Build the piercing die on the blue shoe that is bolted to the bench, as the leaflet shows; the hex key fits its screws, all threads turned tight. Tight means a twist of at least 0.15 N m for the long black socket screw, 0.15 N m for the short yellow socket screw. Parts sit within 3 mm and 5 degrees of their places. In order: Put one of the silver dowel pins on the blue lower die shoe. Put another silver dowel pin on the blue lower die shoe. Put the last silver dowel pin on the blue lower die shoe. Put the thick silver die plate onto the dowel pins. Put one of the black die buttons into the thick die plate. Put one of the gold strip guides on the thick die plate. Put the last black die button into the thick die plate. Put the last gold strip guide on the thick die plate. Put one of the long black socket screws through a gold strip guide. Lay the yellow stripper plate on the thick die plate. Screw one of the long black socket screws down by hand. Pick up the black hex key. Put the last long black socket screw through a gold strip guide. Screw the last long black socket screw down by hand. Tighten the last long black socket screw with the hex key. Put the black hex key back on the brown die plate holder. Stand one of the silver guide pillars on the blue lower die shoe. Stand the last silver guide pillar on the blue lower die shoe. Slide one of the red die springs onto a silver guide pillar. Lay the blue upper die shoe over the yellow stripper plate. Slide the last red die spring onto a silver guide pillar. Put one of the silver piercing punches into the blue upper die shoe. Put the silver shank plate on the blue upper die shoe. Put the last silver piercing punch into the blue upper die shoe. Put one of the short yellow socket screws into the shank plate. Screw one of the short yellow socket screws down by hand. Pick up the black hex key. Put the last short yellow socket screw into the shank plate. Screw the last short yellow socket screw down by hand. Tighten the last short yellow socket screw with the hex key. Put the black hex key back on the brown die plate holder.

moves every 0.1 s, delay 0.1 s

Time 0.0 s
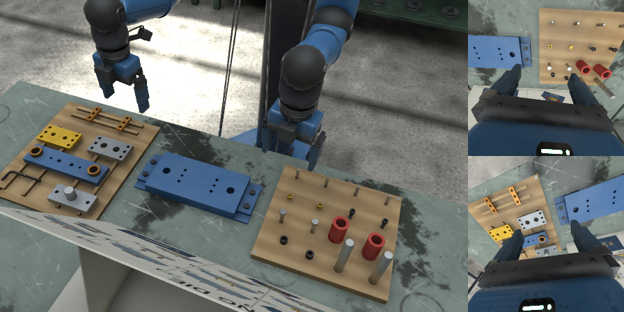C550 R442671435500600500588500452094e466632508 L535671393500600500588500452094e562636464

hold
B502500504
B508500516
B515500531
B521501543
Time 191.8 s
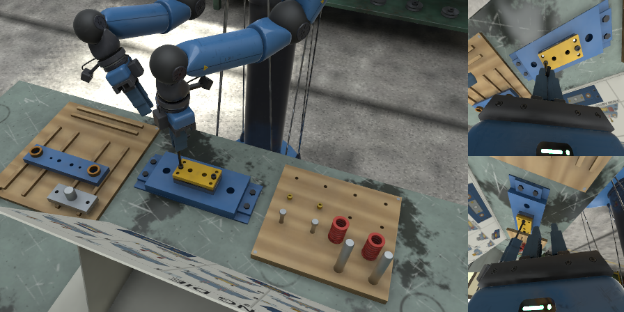C550 R452683441545586475496530595022e473651517 L474685413500600500553500415005e537633462

L500500500500506500500
L500500500500499500500
hold
hold
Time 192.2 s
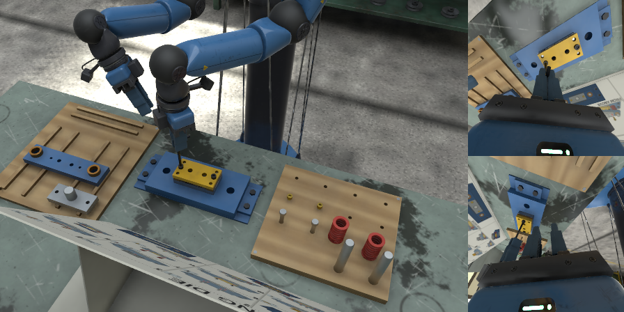C550 R452683441545586475496530595022e473651517 L474685413500600500551500414005e537633462

hold
hold
L500499500500495500500
L500498501500492500500
L500496501500494500500
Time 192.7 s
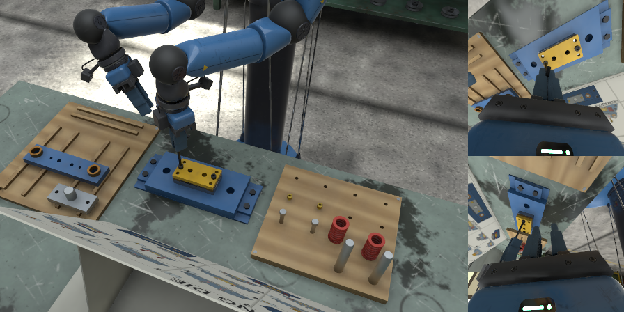C550 R452683441545586475496530595022e473651517 L474685413500600500557500418005e537633462

L500495500
L500494500
L502494499
L509496496500501500500
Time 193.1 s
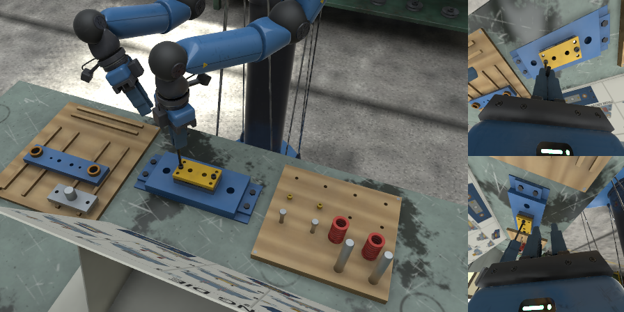C550 R452683441545586475496530595022e473651517 L474683413500600500558500419005e537633462

L518499491500502500500
L527500487500504500500
L532500484500504500500
L529500486500503500500
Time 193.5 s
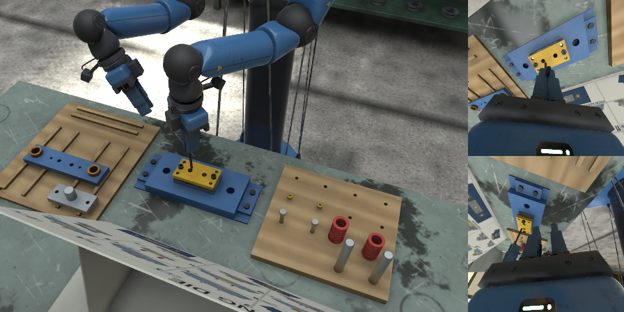C550 R452683441545585475496530595022e473651517 L483682409500600500555500416005e541635461

L521499490500503500500
L513500494
L507500496
L503499498
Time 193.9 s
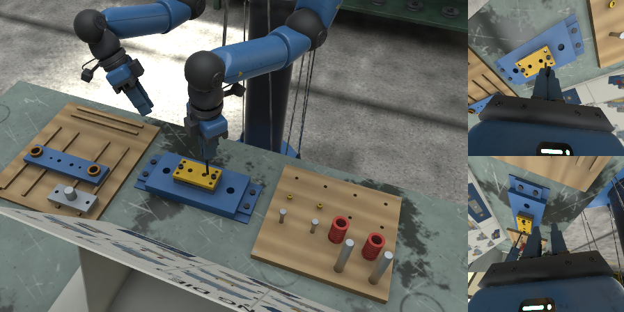C550 R452683441545586475496530595022e473651517 L492682405500600501552501415005e546637461

hold
L501500500
hold
L500500500499501500500
L500499500
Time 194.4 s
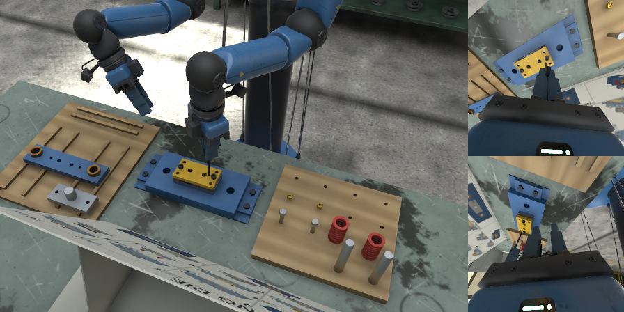C550 R452683441545586475496530595022e473651517 L492682404500600501552501415005e547637461

L500499501500500500500
hold
L500500500
hold
L501500500
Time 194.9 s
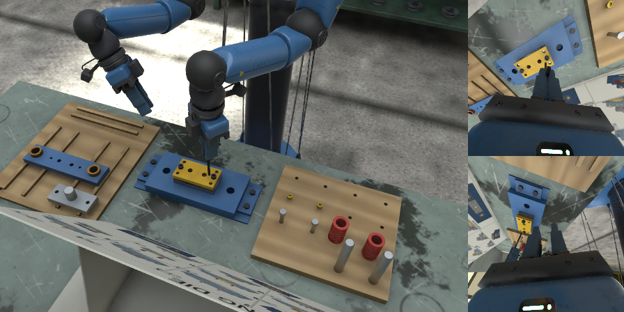C550 R452683441545586475496530595022e473651517 L492682404500600500552500414005e547637461

L504501502
L507502505
L506502504
L504502502
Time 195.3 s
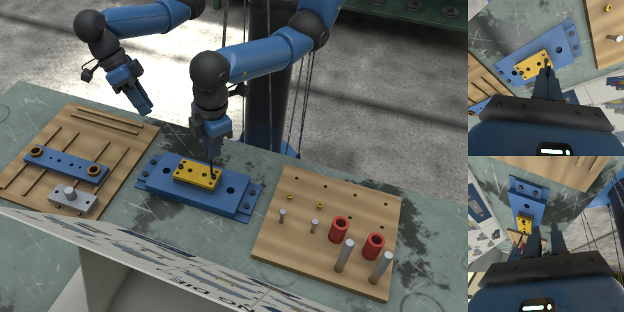C550 R452683441545586475496530595022e473651517 L494683405500600500552500414005e548638462

L502501501
L501501501
L500502500
L500503500
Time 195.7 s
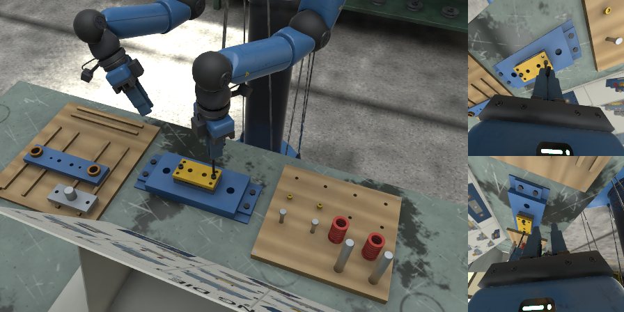C550 R452683441545586475496530595022e473651517 L495684406500600500552500414005e549639463

L500502500
L500502501
hold
hold
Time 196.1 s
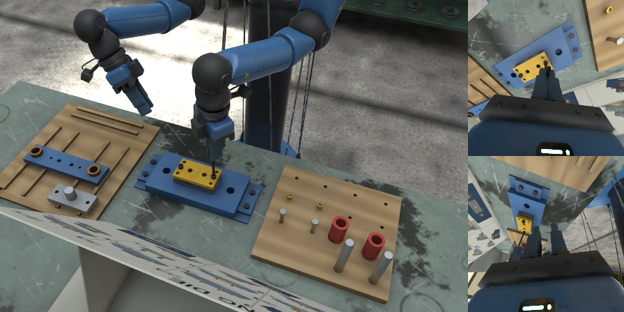C550 R452683441545586475496530595022e473651517 L495685406500600500552500414005e549639463

L500501501
L500501502
L499501502
L499501501
L499501500
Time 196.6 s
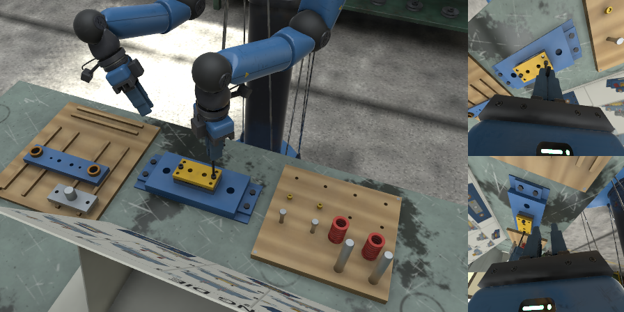C550 R452683441545586475496530595022e473651517 L495685406500600499552499414005e549639463

L500501499
L501501499
hold
L501501500
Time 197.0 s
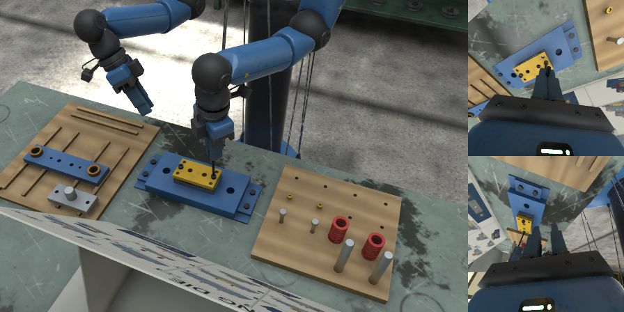C550 R452683441545586475496530595022e473651517 L495685406500600500552500414005e549639463

L501501501
L501501502
L500501502500501500500
L500501501500506499500
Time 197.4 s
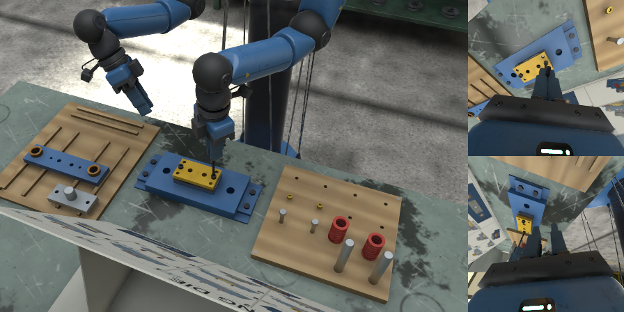C550 R452683441545586475496530595022e473651517 L495685406499600500552500414005e549639463

L500501500501512499500
L500501499501514500500
L500502499500514500500
L500502500500514500500
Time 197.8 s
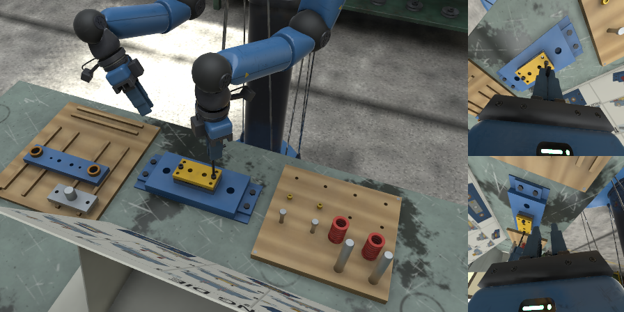C550 R452683441545586475496530595022e473651517 L495685406500600500539500408005e549639463

L500502500500514500500
L501502500500515500500
L501502500500515500500
L500502500500514500500
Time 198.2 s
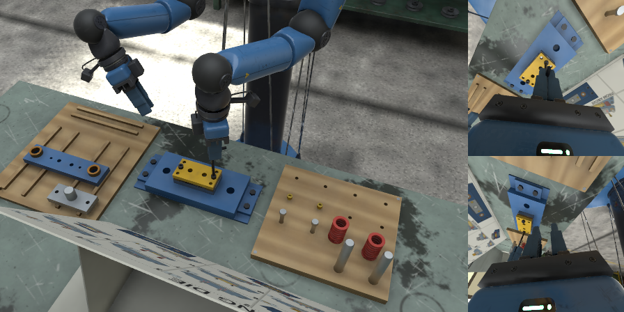C550 R452683441545586475496530595022e473651517 L495685406500600500518500402005e549639463

L500502500500514499500
L501502500501515499500
L501502500501515500500
L501502500500514500500
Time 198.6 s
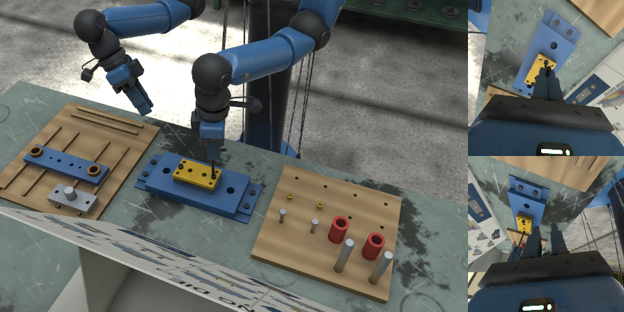C550 R452683441545586475496530595022e473651517 L495685405500600500495500400005e549639463

L500502500500514500500
L500502500500514499500
L501502500500514499500
L501502500500515500500
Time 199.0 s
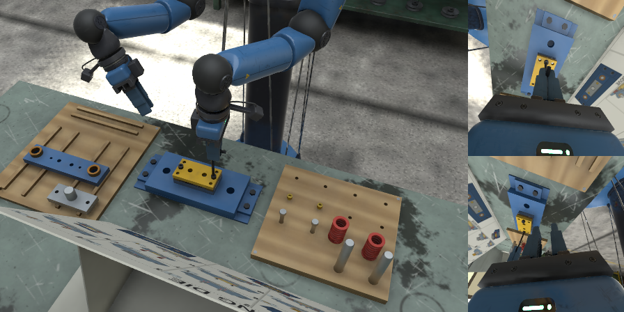C550 R452683441545586475496530595022e473651517 L495685405499600500474500403005e549639463

L501502500500515500500
L500502500500514499500
L500502500500514499500
L501502500500515499500
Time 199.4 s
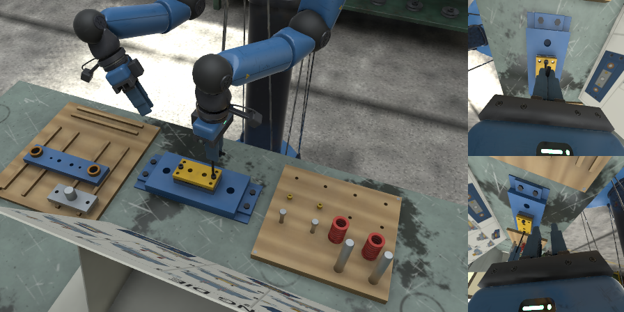C550 R452683441545586475496530595022e473651517 L495685405499600500454500411005e549639462

L501502500500515499500
L501502499500514499500
L501502499500514499500
L501502500500514499500
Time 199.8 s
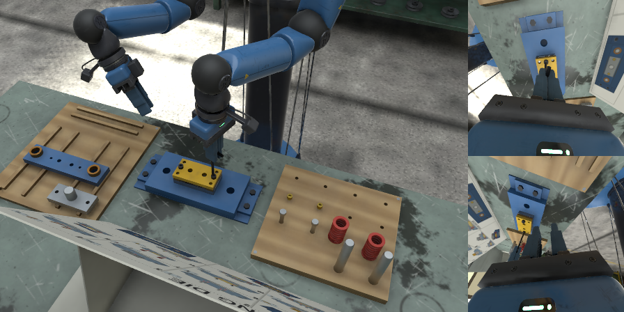C550 R452683441545586475496530595022e473651517 L494685405499600500435500424005e549639462

L501502500500514500500
L501502500500515500500
L500502500500515499500
L500502500500514499500
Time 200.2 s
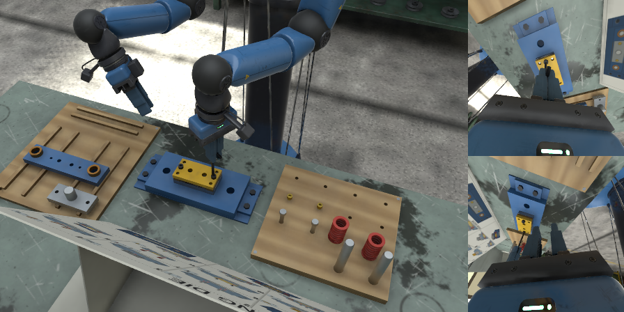C550 R452683441545586475496530595022e473651517 L494685405499600500420499440005e549639462

L501502500500514499500
L501502499500514499500
L501502499500514499500
L500502500500515499500
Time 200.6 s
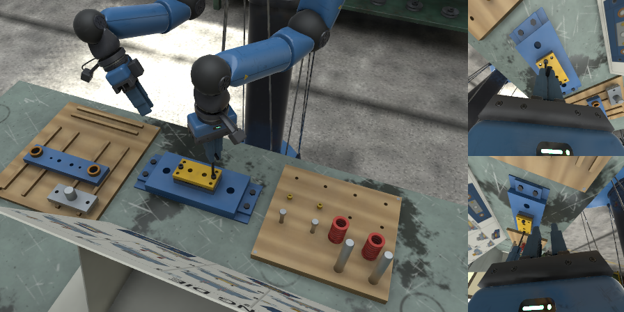C550 R452683441545586475496530595022e473651517 L494685404499600500409500458005e548638462

L500502500500515500500
L501502500500514500500
L501502500499514500500
L500502500499515499500
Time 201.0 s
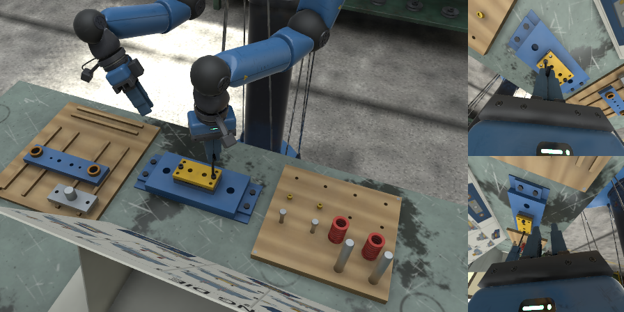C550 R452683441545586475496530595022e473651517 L494685404499600501402499479005e548638462

L500502500500515499500
L500502499500514499500
L501502500500514500500
L501502500499514500500
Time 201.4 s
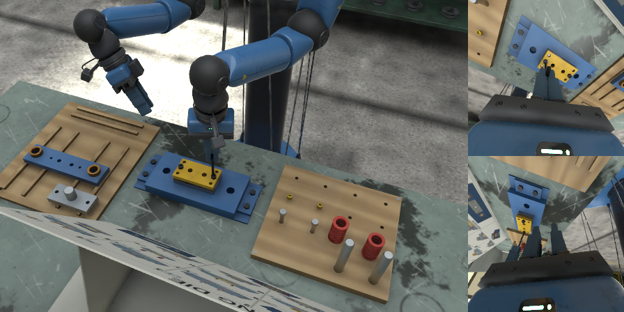C550 R452683441545586475496530595022e473651517 L494685404500600501400500501005e548638461

L500502500499514499500
L500502500500515499500
L500502500500514500500
L501502500500508500500
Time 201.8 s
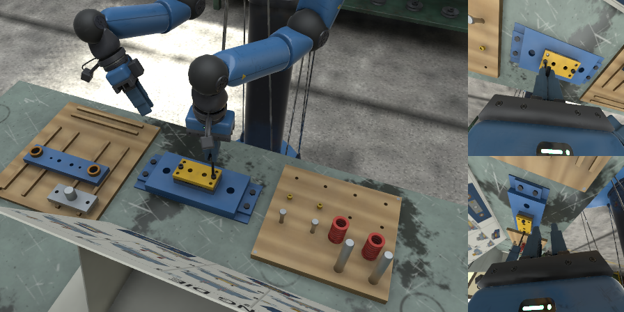C550 R452683441545586475496530595022e473651517 L493685404500600500403500523005e548638462

hold
hold
L501501500500496500500
L501499500500492500500
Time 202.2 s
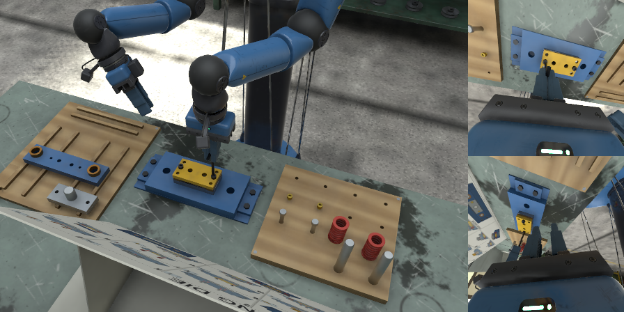C550 R452683441545586475496530595022e473651517 L493685404500600501405499530005e548638462

L500497500500494500500
L500494500
L500493500
L500494500500498500500
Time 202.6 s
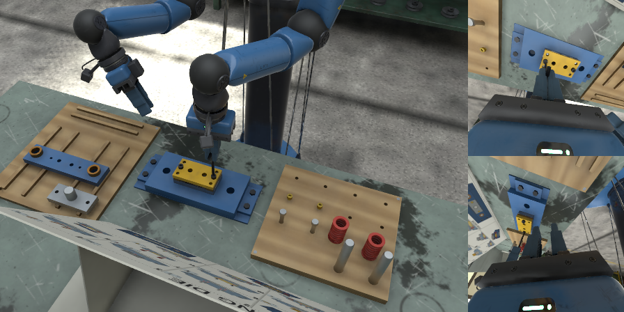C550 R452683441545586475496530595022e473651517 L494683404499600501403499523005e548638462

L500496500500492500500
L500499500500485500500
L500500500500477499500
L500500500500471499500
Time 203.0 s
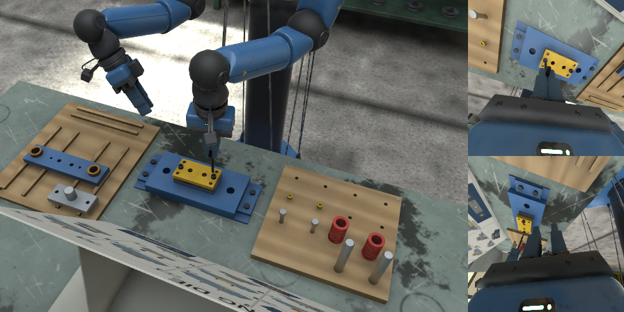C550 R452683441545586475496530595022e473651517 L494682404499600500401499510005e548638461

L500500500500468500500
L501500500500466500500
L501500500500465500500
L500500500500465500500
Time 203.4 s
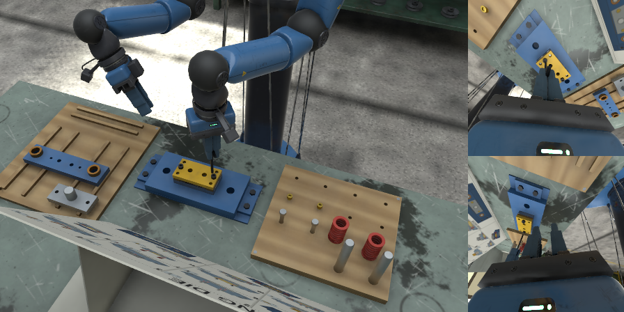C550 R452683441545586475496530595022e473651517 L494682404500600500407500463005e548638461

L500500499500466500500
L500500499501466500500
L500500500501465500500
L500499500500465500500
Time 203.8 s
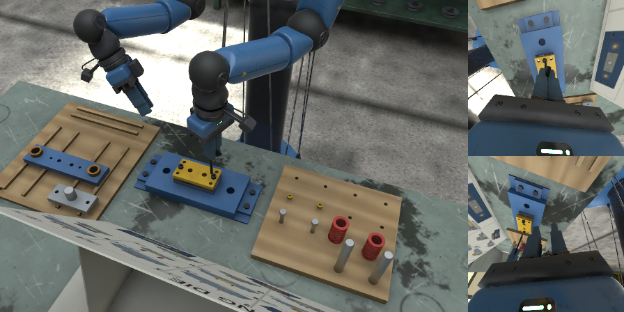C550 R452683441545586475496530595022e473651517 L494682404500600501439500421005e547638461

L501499500500465500500
L501500500500465500500
L500500500500465500500
L500500500500465500500
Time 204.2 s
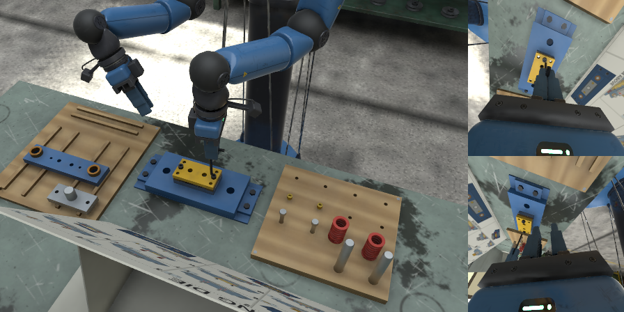C550 R452683441545586475496530595022e473651517 L494682404500600500489500401005e548638461

L500500500500466500500
L500500500500466499500
L500500500500465500500
L500500500500465500500
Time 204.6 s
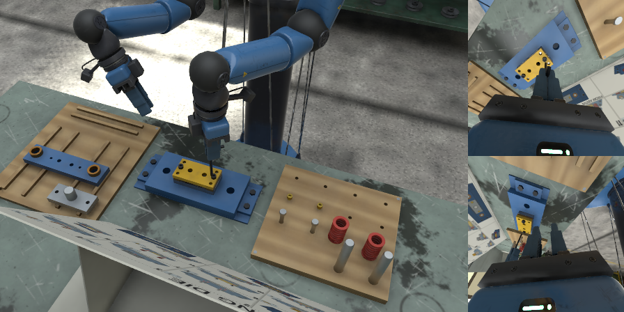C550 R452683441545586475496530595022e473651517 L494682404500600500541500409005e547638461

L501500500501465500500
L501499499500465500500
L500499499500465500500
L500500500500466500500
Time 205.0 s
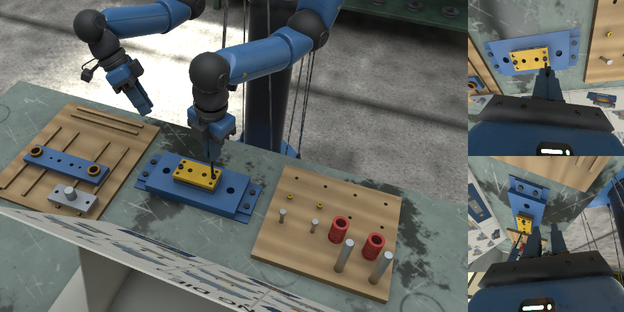C550 R452683441545586475496530595022e473651517 L494682403500600500582500443005e548638461

L500500500500467500500
L500500500500468500500
L500500500500474500500
L501500500500480500500
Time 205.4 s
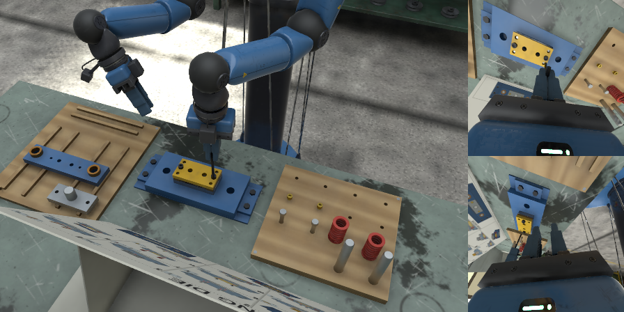C550 R452683441545586475496530595022e473651517 L494682403500600500600500491005e547637461

L501500500500487500500
L500499500500493500500
L500499500500497500500
hold
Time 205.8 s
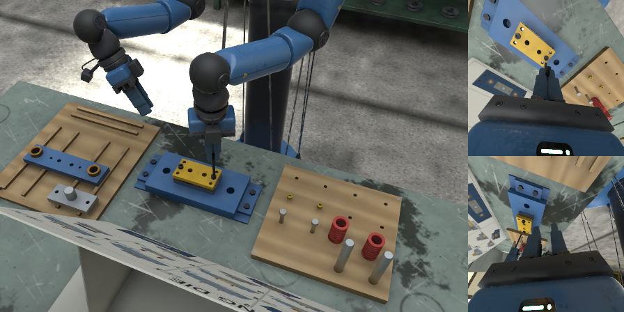C550 R452683441545586475496530595022e473651517 L494682403500600500599500513005e548638461

hold
L500500501500500500500
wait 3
L499501504
L499502507
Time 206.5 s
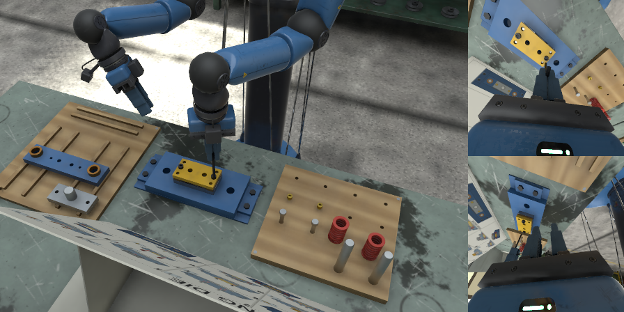C550 R452683441545586475496530595022e473651517 L494683404500600500599500514005e548638461

L499502507
L499501505
L500501502
L500502500
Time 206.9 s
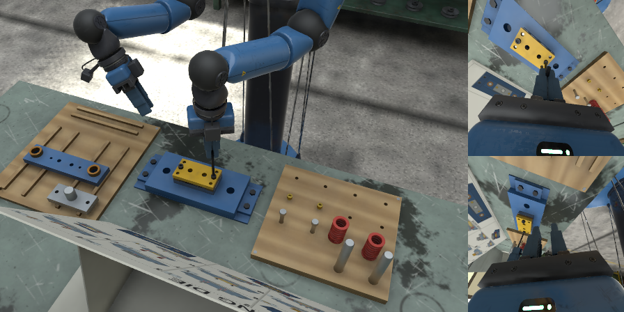C550 R452683441545586475496530595022e473651517 L494683406500600500599500514005e548638463

L500502500
L500502500
L500502500
L500502500
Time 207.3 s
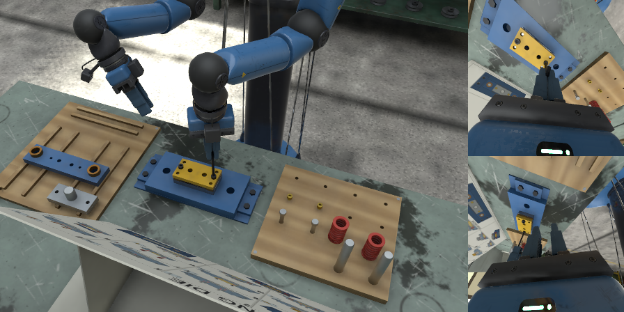C550 R452683441545586475496530595022e473651517 L494685406500600500599500514005e548639463

hold
hold
hold
L500501501
hold
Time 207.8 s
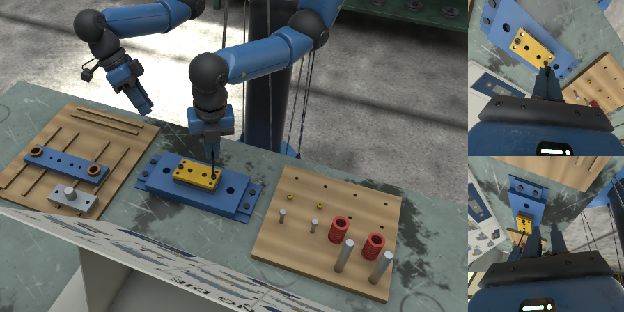C550 R452683441545586475496530595022e473651517 L494685406500600500599500514005e548639463

hold
L499500501
L499500500
L500500499
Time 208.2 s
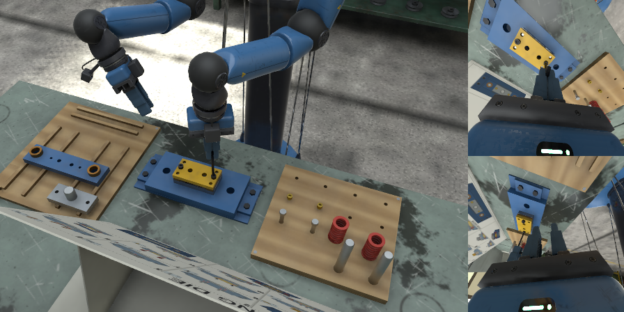C550 R452683441545586475496530595022e473651517 L493685406500600500599500514005e548639463

L501500498
L502500499
hold
L501500502
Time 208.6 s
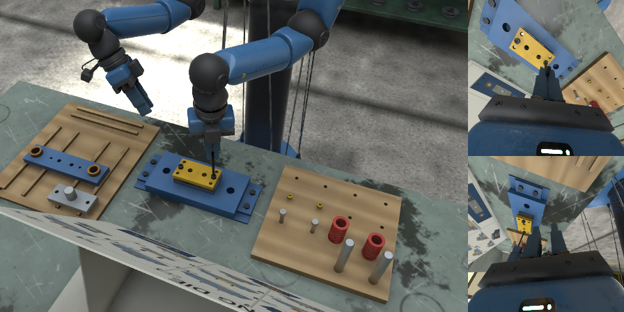C550 R452683441545586475496530595022e473651517 L494685406500600500599500514005e548639463

L500500502
L499500502
L499501501501506500500
L500501500500512500500
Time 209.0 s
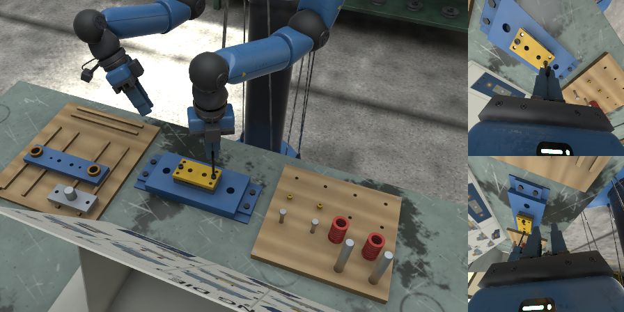C550 R452683441545586475496530595022e473651517 L494685406500600500599500513005e548639463

L501501500500514500500
L501501500500514500500
L501501500500514500500
L501502500500514500500
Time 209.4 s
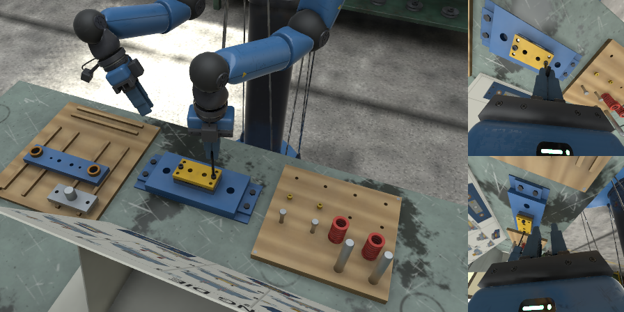C550 R452683441545586475496530595022e473651517 L494685406500600500600500492005e548639463

L501502500500515500500
L501502500500515500500
L501502500500514500500
L501502500501514499500
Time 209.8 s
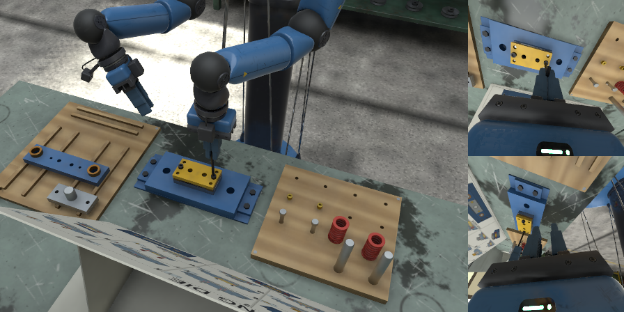C550 R452683441545586475496530595022e473651517 L494685406500600499595500470005e549639463

L501502500501514499500
L501502500500514500500
L501502500500515500500
L501502500500515500500
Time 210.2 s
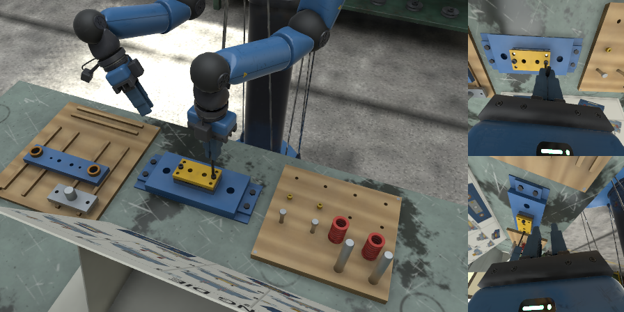C550 R452683441545586475496530595022e473651517 L494685406500600499587500450005e549639463

L501502500500514500500
L500501500501514500500
L500500500501515500500
L500500500500515500500
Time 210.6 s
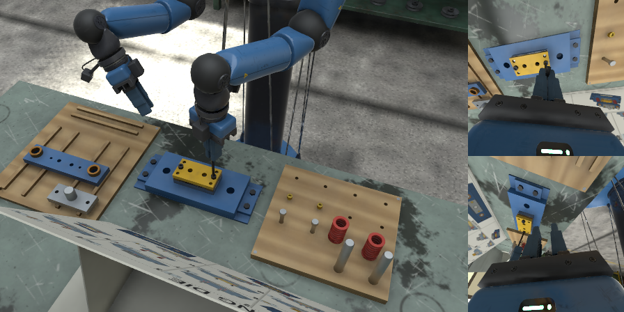C550 R452683441545586475496530595022e473651517 L494685406500600500574500432005e549639463

L500500501500514500500
L500500500500514500500
L500500500500515500500
L500500500500515500500
